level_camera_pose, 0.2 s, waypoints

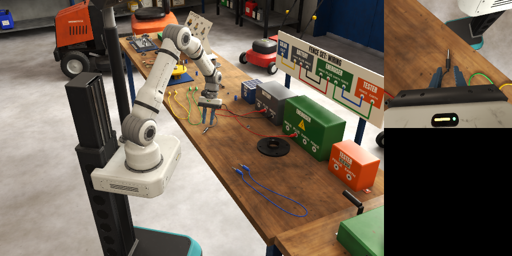R 37 909 1525, -16 91 -39, -93 0 37, 28. Base. Camera 1801, -2 53 85, 100 5 0
R509727631484591461407500537028 B500500500

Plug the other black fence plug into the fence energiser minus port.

R508731629483591461408500539028
